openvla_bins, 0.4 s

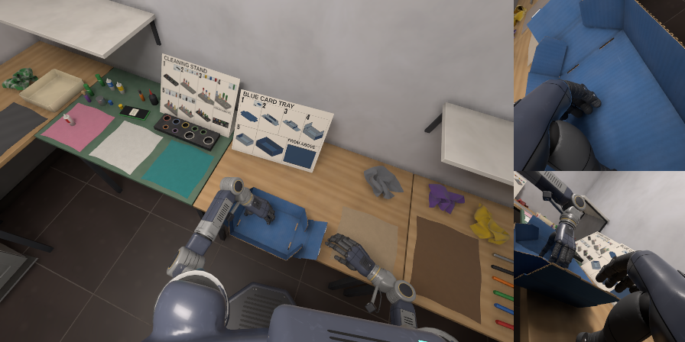R 288 300 897, -53 -7 84, -48 -79 -37, 69, tips 15 6 125, 21 90 126, 4 90 125, -12 91 122, -28 93 108. L 4 202 1027, -4 50 87, -95 -29 13, 86, tips 15 6 124, 21 -97 125, 5 -95 124, -13 -98 121, -28 -98 106. Base. Camera 1004, 5 -50 -86

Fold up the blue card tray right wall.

109 127 144 130 125 126 135 128 131 128 128 122 128 128 123 128 128 122 128 129 119 129 128 128 128 128 128 128 222 128 128 128 128 128 128 128 128 128 128 128 128 128 128 128 128 128 128
